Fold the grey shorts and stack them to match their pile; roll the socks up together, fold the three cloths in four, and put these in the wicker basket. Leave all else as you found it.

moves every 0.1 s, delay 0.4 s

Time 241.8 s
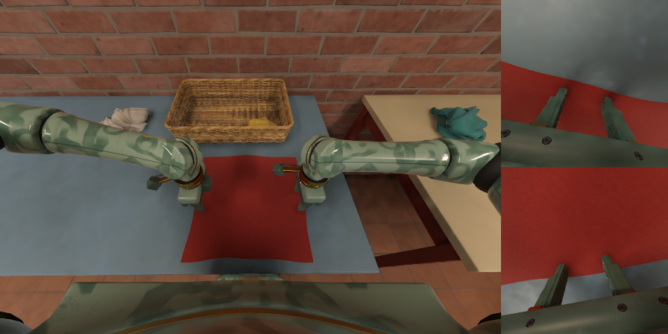C556 R537622306500600500501500600052e607557290 L462623307500600500500500600053e396540300 E500556

R500501499
L500501499
L500501499500500500497
hold
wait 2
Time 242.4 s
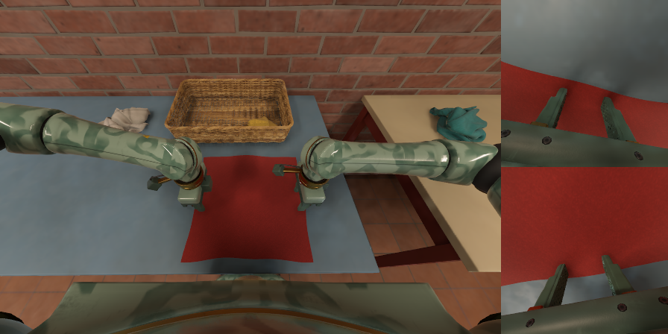C556 R537623306500600500501500600052e607558290 L462623307500600501500499600053e396540300 E500556

hold
R500501500500500500492 L499501500499500500492
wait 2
L500501499
R500500499500500500490 L500501499500500500493
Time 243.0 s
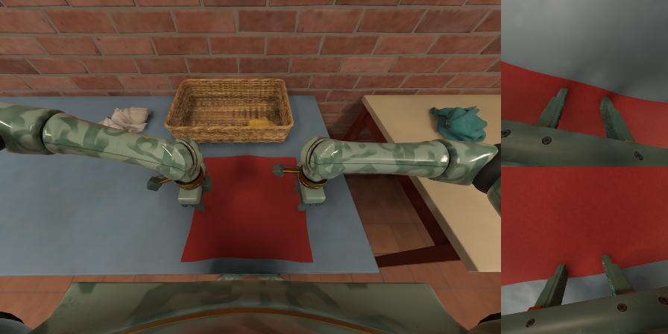C556 R537623306500600500501500600052e607558290 L462623307500600501500499600043e396540300 E500556

R500500499500500500490
R500500499500500500503
hold
R500500500499500500490 L500501499499500500492
R500500500499500500490
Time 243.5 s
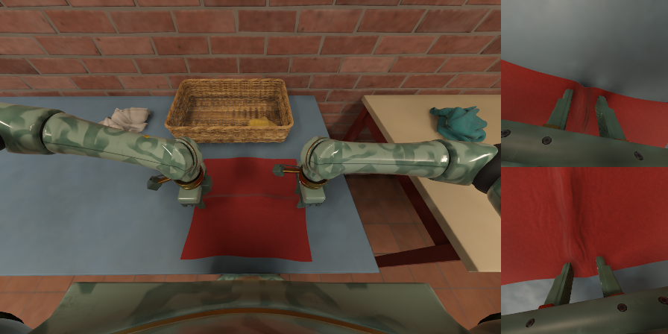C556 R537623306500600500501500600034e607558290 L462623307500600500500500600035e395540300 E500556

hold
L500501499500500500500
R500501500500500500492 L500501499500500500493
hold
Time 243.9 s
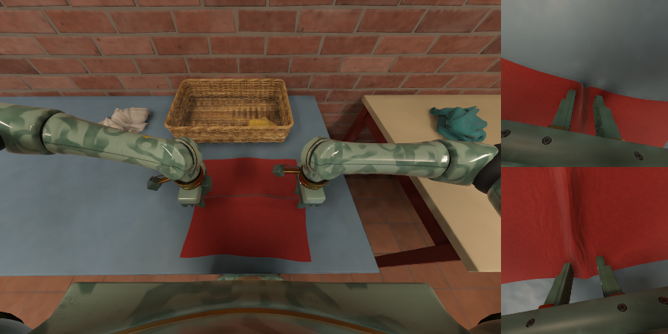C556 R537623306500600500501500600027e607558290 L462623307500600500501500600027e395540300 E500556

hold
R500500499500500500503
R500500499500500500493 L499501499500500500491
R500500499500500500490
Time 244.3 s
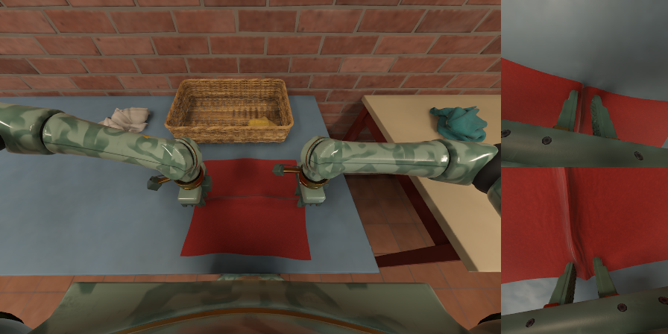C556 R537623306500600500501500600020e607558290 L462623307500600500501500600021e395540300 E500556

L500501500499500500503
R500500500500500500503
R500500500500500500496 L500501500500500500493
L500501499500500500493
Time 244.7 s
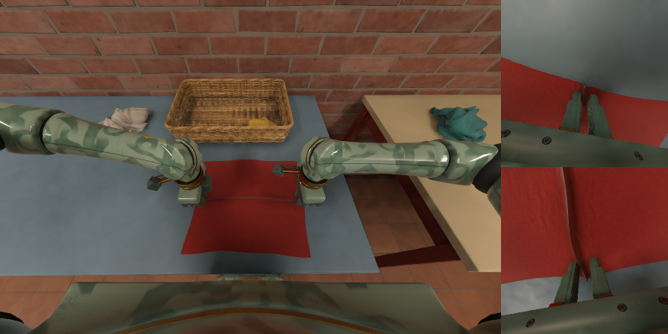C556 R537623306500600500501500600013e607558290 L462623307500600501501499600012e395540300 E500556

hold
R500500500500500500503 L499501500500500500503
R500500500500500500495 L499501500500500500495
hold
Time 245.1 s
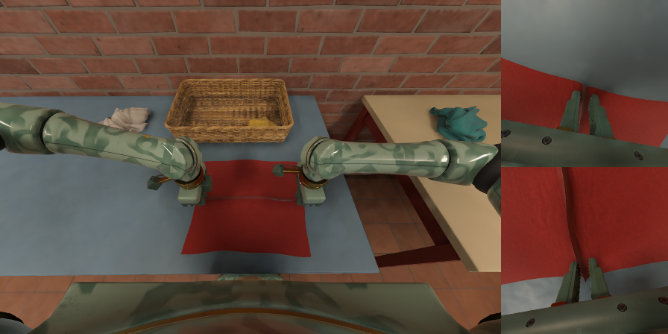C556 R537623306500600500501500600007e607558290 L462623307500600500501500600010e395540300 E500556

L500501499
hold
hold
hold
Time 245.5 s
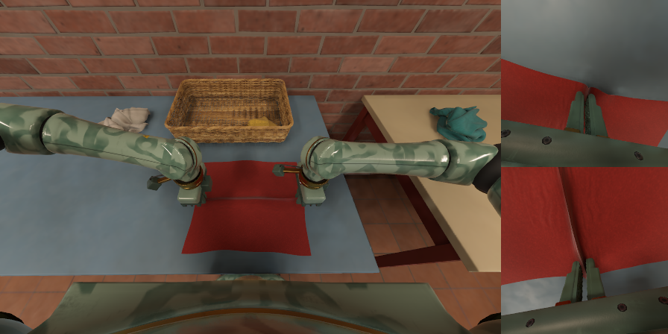C556 R537623306500600500501500600006e607558290 L462623307500600500501500600002e395540300 E500556

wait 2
R499493500 L500493500
R499485501 L500485500
R500480501 L500480501
R500480501 L500480502
R500479503 L501479502
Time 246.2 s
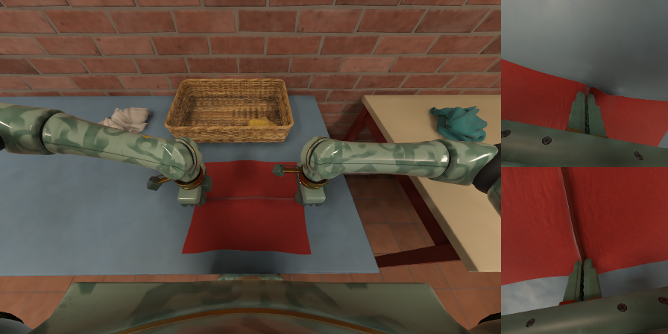C556 R537623306500600500501500600002e607558290 L462623307500600500501500600002e395540300 E500556

R500478503 L500479503
R500478503 L500478504
R499478504 L500477504
R500476507 L500476506
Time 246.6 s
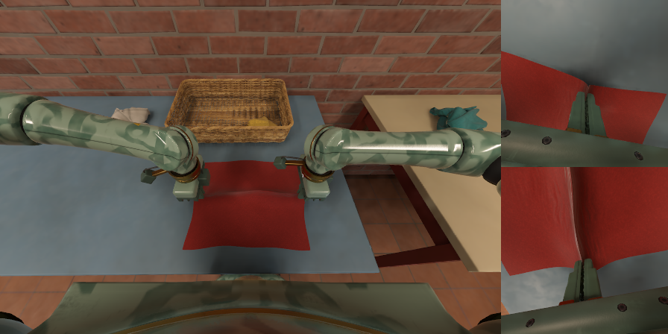C556 R537613307500600500501500600002e607551291 L462613308500600500501500600002e394533300 E500556

R500473509 L500474509
R500472513 L500472512
R500471516 L500471515
R500471519 L500471518
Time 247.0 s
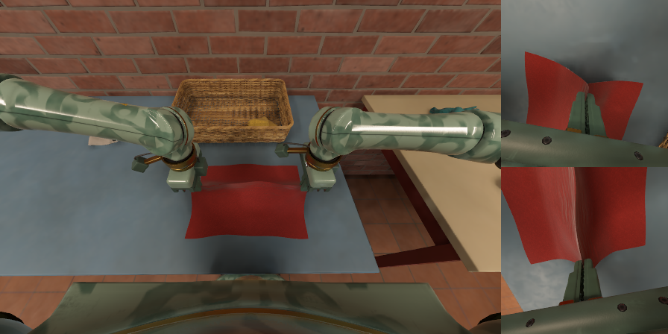C556 R537603309500600500501500600002e608544293 L462603310500600500501500600002e394527299 E500556

R499473520 L500472520
R499476521 L500476521
R500480521 L500480521
R500484521e492494505 L500484521
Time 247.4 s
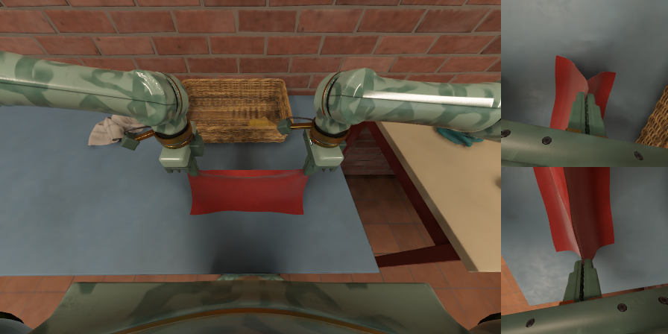C556 R537591316500600500501500600002e606536294 L462591316500600500501500600002e394520298 E500556

R500487522e492496505 L500487522
R500490523e491498506 L500489523
R500490525 L499490525
R499493525 L500493525
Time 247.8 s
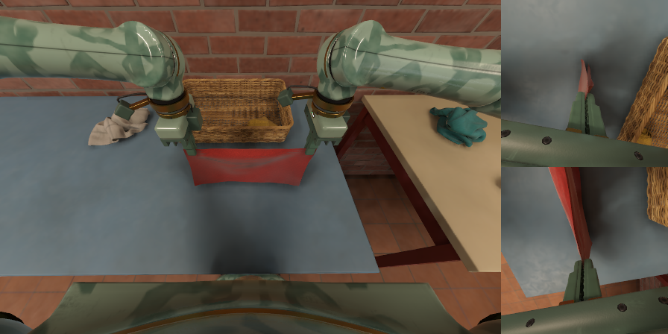C556 R537582325500600500501500600002e603531297 L462582326500600500500500600002e396515298 E500556

R499495524 L500495524
R500497515 L500498515
hold
hold
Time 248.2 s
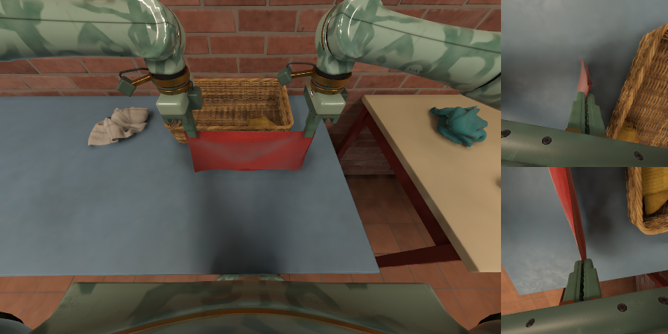C556 R537578334500600499501501600002e600530298 L462578335500600500501500600002e399515299 E500556

hold
hold
hold
hold
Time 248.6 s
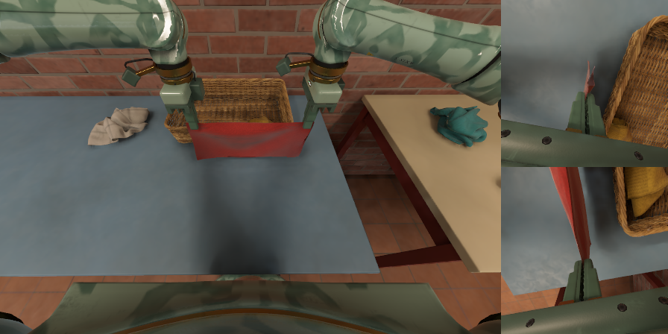C556 R537577340500600500501500600002e597530300 L462577340500600500501500600002e402515301 E500556

hold
hold
hold
hold
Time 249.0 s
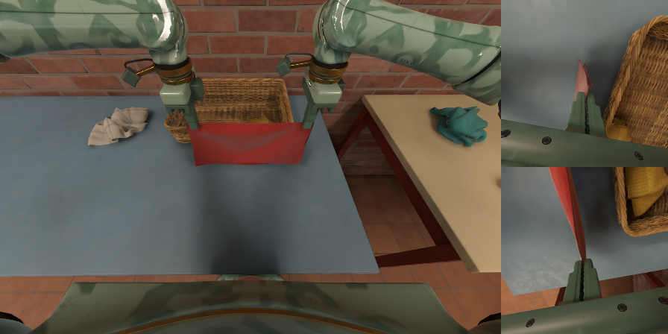C556 R537577340500600500501500600002e597530300 L462577340500600500501500600002e402515301 E500556

hold
hold
hold
hold
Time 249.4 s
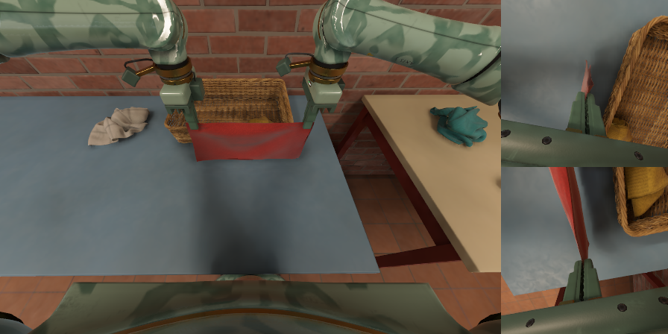C556 R537577340500600500501500600002e597530300 L462577340500600500501500600002e402515301 E500556

hold
hold
hold
hold
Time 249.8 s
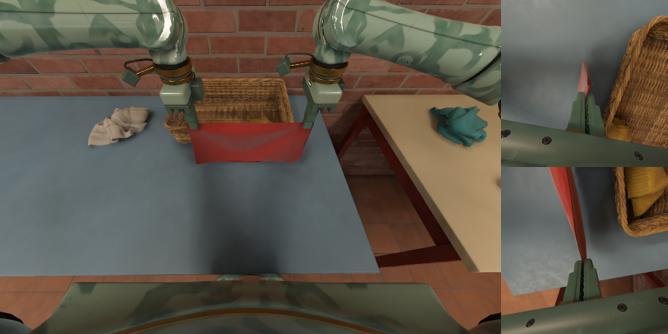C556 R537577340500600500501500600002e597530300 L462577340500600500501500600002e402515301 E500556

hold
hold
R500508499 L500507499
R500516498 L500515498
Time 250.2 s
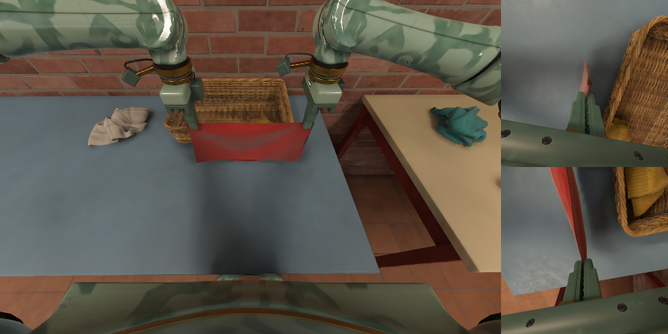C556 R537577340500600500501500600002e597530300 L462577340500600500501500600002e402515301 E500556

R500517497 L500517497
R500515495 L500515495
R500512492 L500512492
R500511488 L500511488
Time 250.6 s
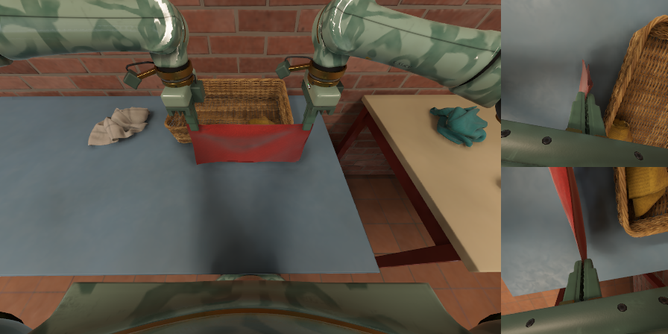C556 R537579340500600500501500600002e598531300 L462579340500600500501500600002e402516301 E500556

R500509483 L500510483
R500509479 L500509479
R501509477 L500508477
R501510476 L500509476
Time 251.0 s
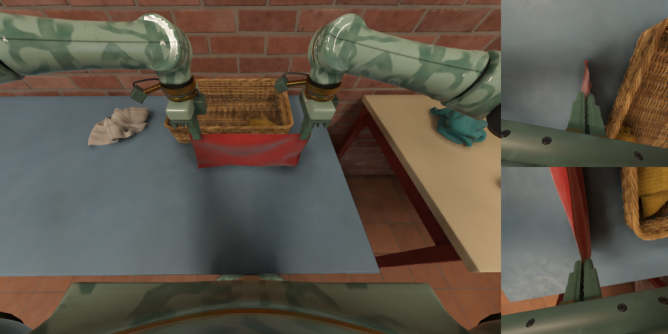C556 R537586336500600500501500600002e599536299 L462586337500600500501500600002e400520301 E500556

R500512475 L500512475
R500514474 L500515474
R500516472 L501517472
R501518471 L500518471
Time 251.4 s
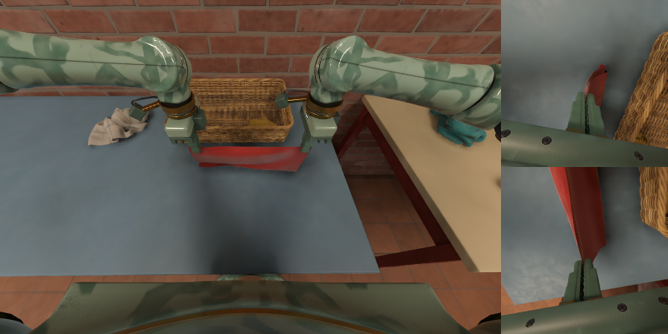C556 R537590328500600500501500600002e602537297 L462590329500600500501500600002e398521300 E500556

R501518472 L500518472
R500519473 L500519473
R500519474 L500519475
R500518475e503516494 L500518476
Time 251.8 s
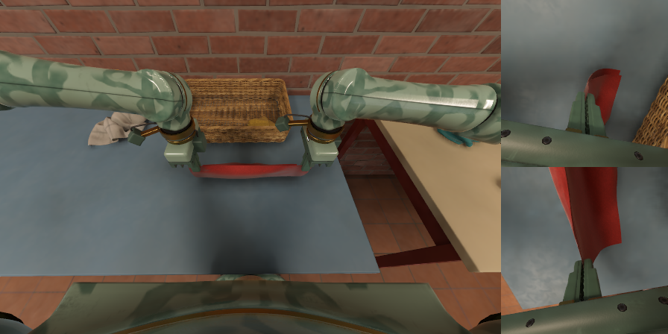C556 R537598315500600500501500600002e606541294 L462598316500600500501500600002e394524299 E500556

R501518476 L500518476
R501517478 L501518477
R500517479 L500517479
R500515482 L500514482
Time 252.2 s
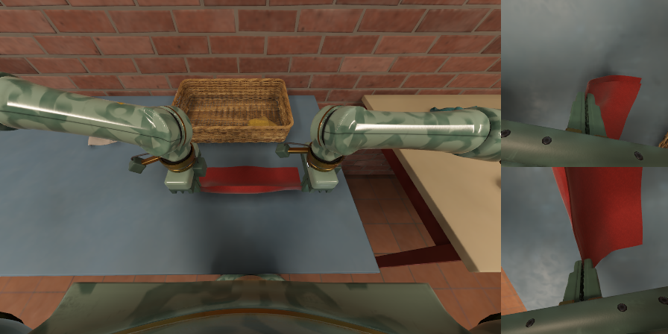C556 R537607304500600500501500600002e608547292 L462607305500600500501500600002e393529299 E500556

R500513485 L500513484
R500511486 L501512487
R500510488 L500511488
R500509489 L500509489
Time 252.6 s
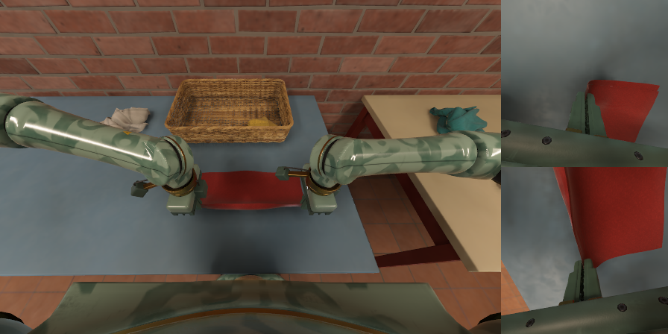C556 R537613297500600500501500600002e609552290 L462614297500600500501500600002e394533299 E500556

R500508491 L500508491
R500506493 L500506494
R500504496 L500504496
hold
